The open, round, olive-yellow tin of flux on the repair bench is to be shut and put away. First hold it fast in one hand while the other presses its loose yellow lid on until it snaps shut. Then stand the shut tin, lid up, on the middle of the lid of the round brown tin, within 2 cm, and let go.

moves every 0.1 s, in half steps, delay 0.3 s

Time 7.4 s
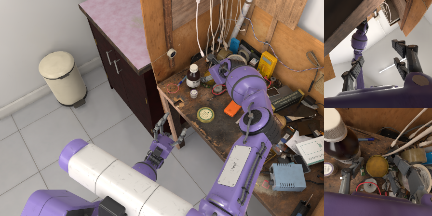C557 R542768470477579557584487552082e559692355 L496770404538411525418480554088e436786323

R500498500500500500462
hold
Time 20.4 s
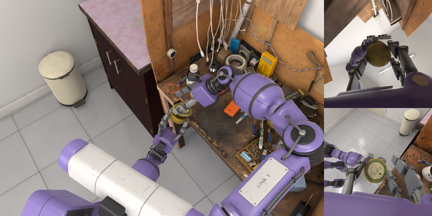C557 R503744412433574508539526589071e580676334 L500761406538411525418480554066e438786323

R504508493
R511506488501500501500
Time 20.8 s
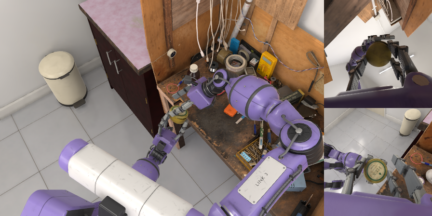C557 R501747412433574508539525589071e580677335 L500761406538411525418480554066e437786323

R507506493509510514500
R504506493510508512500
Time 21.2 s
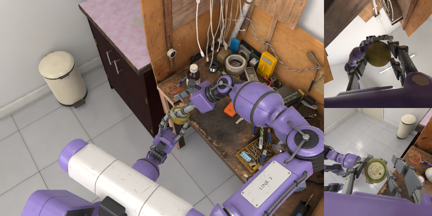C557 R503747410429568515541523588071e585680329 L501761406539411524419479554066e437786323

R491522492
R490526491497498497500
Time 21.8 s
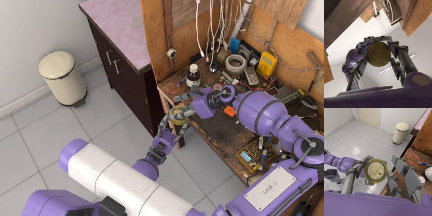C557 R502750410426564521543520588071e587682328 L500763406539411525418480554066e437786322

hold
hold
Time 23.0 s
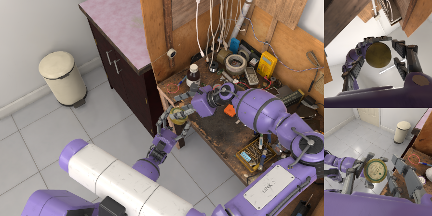C557 R502749410426565519542522588071e586681328 L500761406538411525418480554088e438786322

R560468490498516496500 L481542488
R577474486497524492500e526470442 L484540488
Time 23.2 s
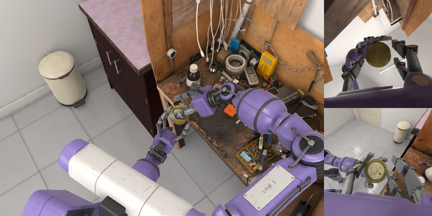C557 R504747410427565520543522588071e587680327 L500762406538411525418480554088e438786322

R586484483497530489500e526468432 L485534489
R587492479497534489500e526478429 L488526492
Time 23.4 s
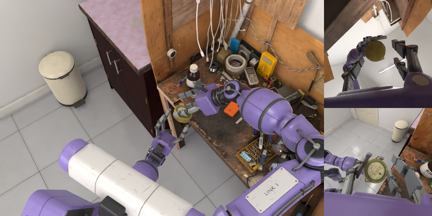C557 R510743409429566524549521585071e589678322 L497767405538411525418480554088e437786322

R585498477497536489500e526486427 L494514495
R584502479497534489500e521488432
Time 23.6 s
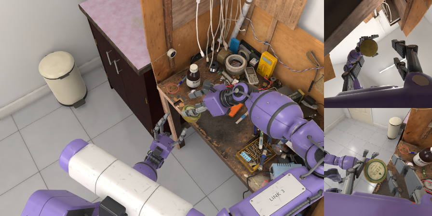C557 R519741408435570531559520578071e592674314 L496771403538411525418480554088e437786323

R581504479495534487500
R580502481496536486500
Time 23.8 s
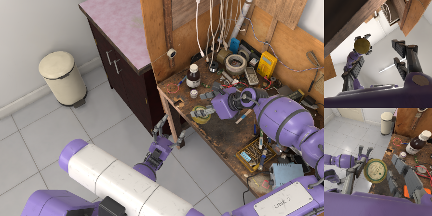C557 R529741405443572539570518569071e595673306 L495773403538411525418480554088e437786323

R580500483496536486500
R580500483498534487500
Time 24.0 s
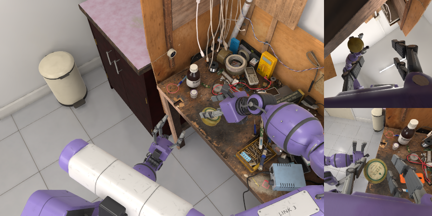C557 R538742403451575544579516559071e597672299 L495773403538411525418480554088e437786323

R579498488496534486500
R577496489498536485500
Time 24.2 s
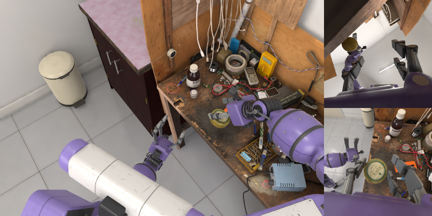C557 R547742401462578550587512548071e599673293 L495773403538411525418480554088e437786323

R575494492498536485500
R576492494498534485500
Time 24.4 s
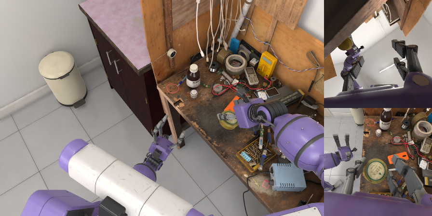C557 R555742399472580553593508536071e600674288 L495773403538411525418480554088e437786323

R575492495499534483500
R572492498499534483500
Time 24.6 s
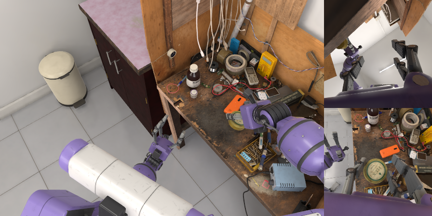C557 R564741398484581556597503523071e600675285 L495773403538411525418480554088e437786323

R571496497499534483500
R569500498499534483500
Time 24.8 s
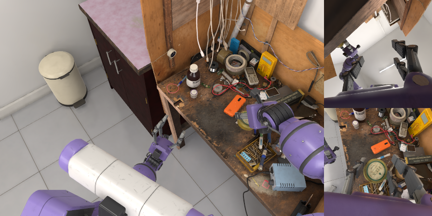C557 R572740397496582557599498510071e601676283 L495773403538411525418480554088e437786323

R564510498498530485500
R555520499498526487500
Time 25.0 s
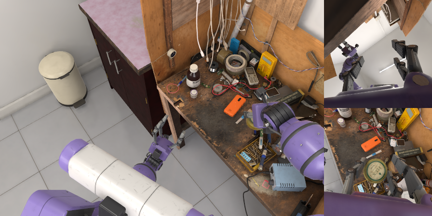C557 R580739397508582556600492498071e601676283 L495773403538411525418480554088e437786323

R538532500498518490500
R521538498498510493500
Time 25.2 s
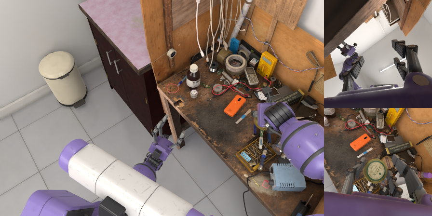C557 R587740397519582554598486486071e601676284 L495773403538411525418480554088e437786323

R508526500500504497500
hold
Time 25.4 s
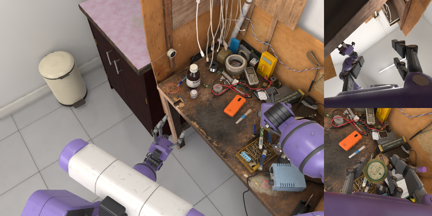C557 R591744397526581552596483479071e600676286 L495773403538411525418480554088e437786323

R499500499 L500500500
hold
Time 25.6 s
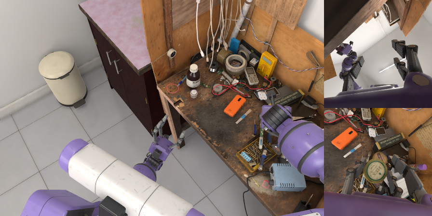C557 R593747397528581552595481477071e600676287 L495773403538411525418480554088e437786323

R500500500
hold
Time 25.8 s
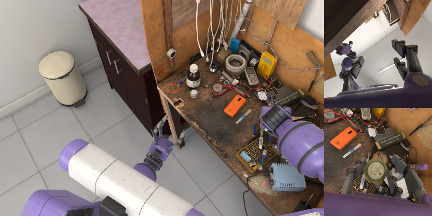C557 R593747397528581552596481477071e600676287 L495773403538411525418480554088e437786323

R504502504
R515506516
R525514529
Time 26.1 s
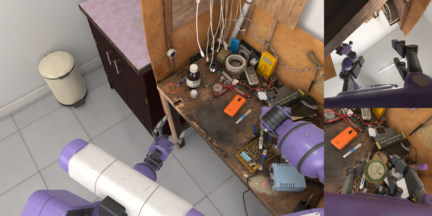C557 R593747397528581552596481477071e600676287 L495773403538411525418480554088e437786323

R529518534
R528520531
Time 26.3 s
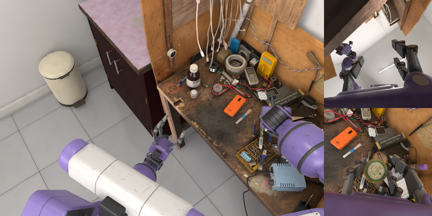C557 R593747397528581552596481477071e600676288 L495773403538411525418480554088e437786323

R525522526
R519522520
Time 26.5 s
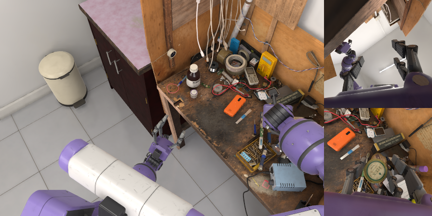C557 R597749401528581551596482477071e600676292 L495773403538411525418480554088e437786323

R512524514e494496522
R506520508
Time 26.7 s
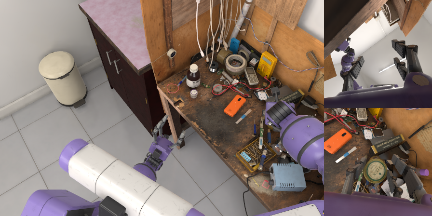C557 R599752404528581551596482477071e599676295 L495773403538411525418480554088e437786323

R504514504
R503514500
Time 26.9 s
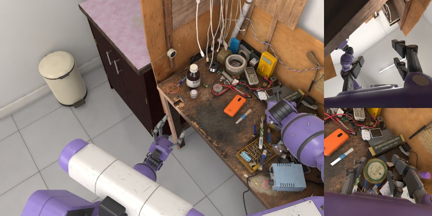C557 R601754406528581551596482477071e599676297 L495773403538411525418480554088e437786323

R500510500
R500506500
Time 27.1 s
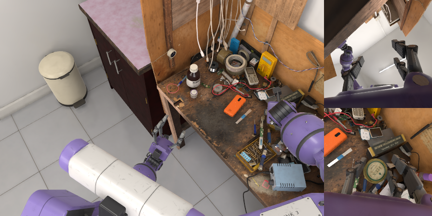C557 R602756407528581552596481477071e598676298 L495773403538411525418480554088e437786323

R499504499
hold
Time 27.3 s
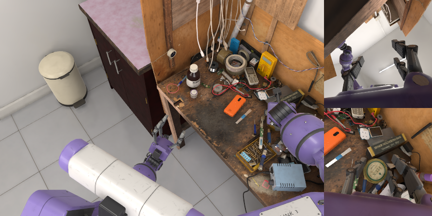C557 R602758407528581552596481477071e598676298 L495773403538411525418480554088e437786323

R500504500
hold
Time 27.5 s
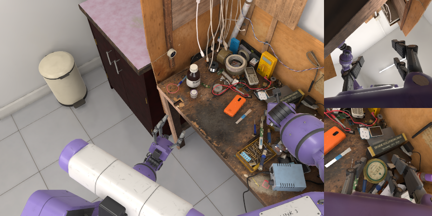C557 R602758407528581552595481477071e598676298 L495773403538411525418480554088e437786323

R500500500500500500500
hold
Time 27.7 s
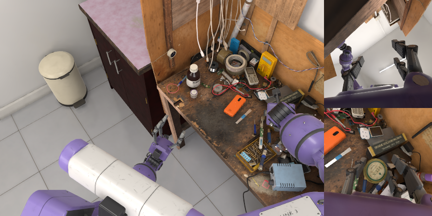C557 R602758407528581552595481477071e598676298 L495773403538411525418480554088e437786323

hold
hold
R500500500500500500517
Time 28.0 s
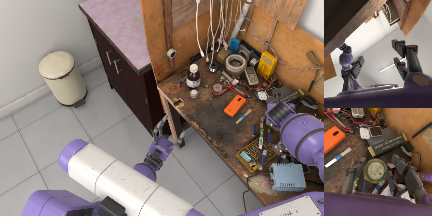C557 R602758407529580552595481477071e598676298 L495773403538411525418480554088e437786323

hold
hold
hold
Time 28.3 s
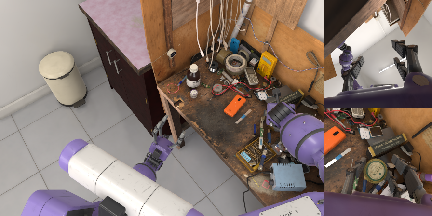C557 R602758407529580552595481477071e598676298 L495773403538411525418480554088e437786323

hold
hold
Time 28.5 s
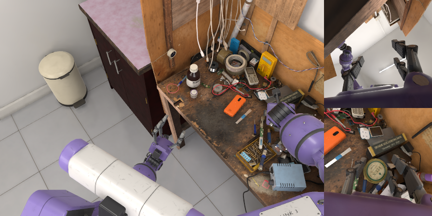C557 R602758407529580552595481477080e598676298 L495773403538411525418480554088e437786323

R500496500
R498480496499500501500
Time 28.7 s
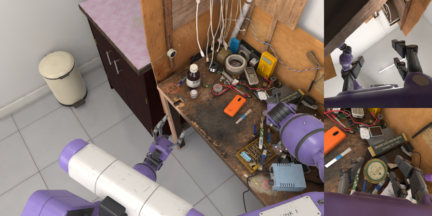C557 R602758407529580552595481477088e598676298 L495773403538411525418480554088e437786323

R495462490
R491446486
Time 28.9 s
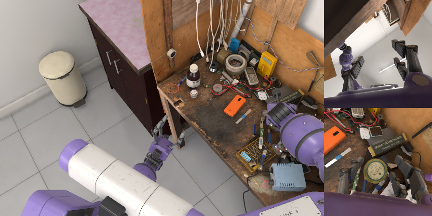C557 R602758407529581552595481477088e598676298 L495773403538411525418480554088e437786323

R491436483
R489432479
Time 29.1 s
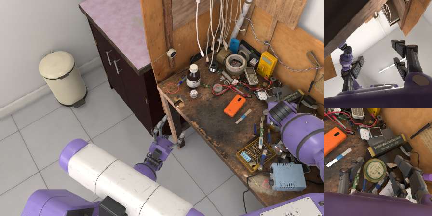C557 R602754406528581552596482477088e599675296 L495773403538411525418480554088e437786323

R488432478
R489440479
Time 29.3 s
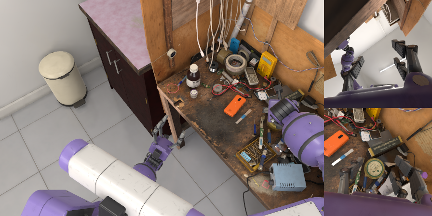C557 R600747404528581552596481477088e599675292 L495773403538411525418480554088e437786323

R489450482
R491460486
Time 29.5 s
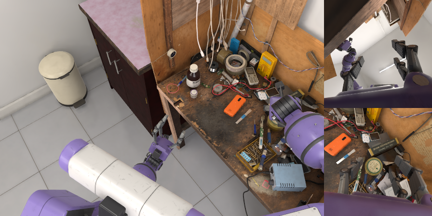C557 R599739402528581552596482477088e600675289 L495773403538411525418480554088e437786323

R494470489
R498484493
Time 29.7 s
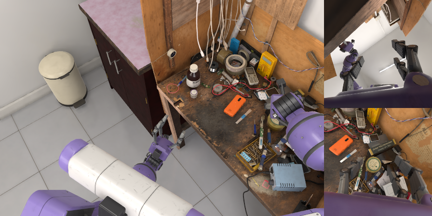C557 R598733400528581552596482477088e600675286 L495773403538411525418480554088e437786323

hold
hold
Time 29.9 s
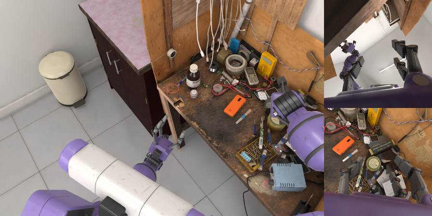C557 R597730398528581552596481477088e600675285 L495773403538411525418480554088e437786323

hold
hold
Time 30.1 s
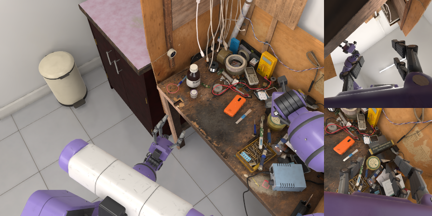C557 R597729398528581552596481477088e600675284 L495773403538411525418480554088e437786323

hold
hold
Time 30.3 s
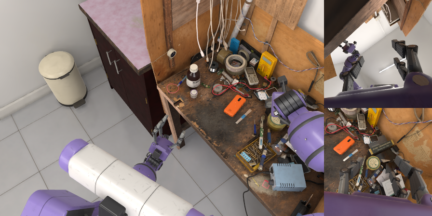C557 R597729398528581552596482477088e600675284 L495773403538411525418480554088e437786323

hold
hold
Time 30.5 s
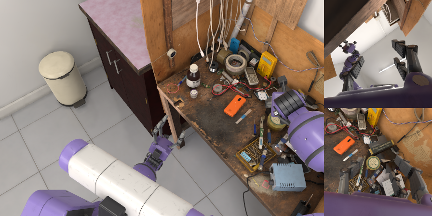C557 R597729398528581552596482477088e600675284 L495773403538411525418480554088e437786323

hold
hold
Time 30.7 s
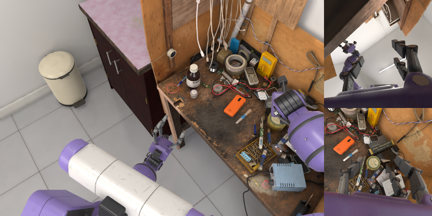C557 R597729398528581552596482477088e600675284 L495773403538411525418480554088e437786323

done
